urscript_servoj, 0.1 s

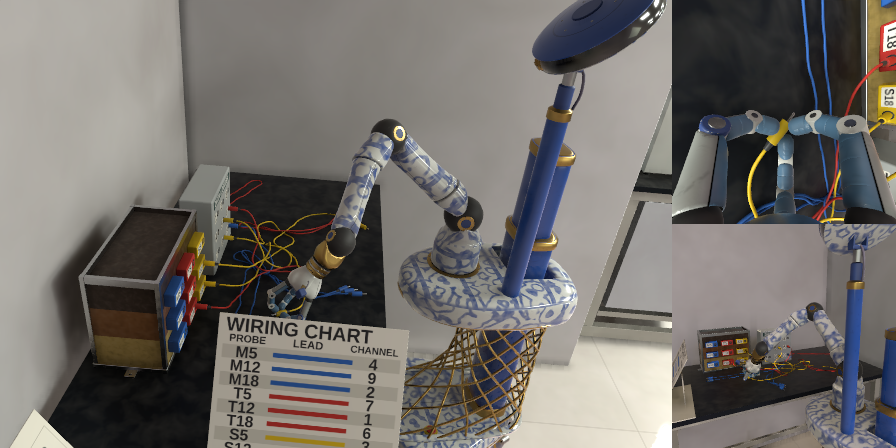R joints 11 43 50 108 85 -38 -30, 607 224 21, 60 9 -80, 54 -78 32, 12, tips 0 -14 132, 12 7 132, -11 9 131. Torso joints 468. Base. Camera 710 1411 990, -17 -85 -50, -99 15 7
servoj([0.1915, 0.7508, 0.8787, 1.8845, 1.4870, -0.6624, -0.5217])
rq_move(233)
set_thumb([0.000, -0.014, 0.132])
set_index([0.012, 0.007, 0.132])
set_middle([-0.011, 0.009, 0.131])
set_torso([0.468])
set_base([0.000, 0.000, 0.0000])

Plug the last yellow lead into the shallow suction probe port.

servoj([0.1654, 0.8097, 0.8476, 1.8258, 1.4577, -0.6567, -0.5287])
rq_move(255)
set_thumb([0.000, -0.012, 0.131])
set_index([0.011, 0.006, 0.131])
set_middle([-0.008, 0.007, 0.129])
set_base([0.000, 0.000, -0.0001])
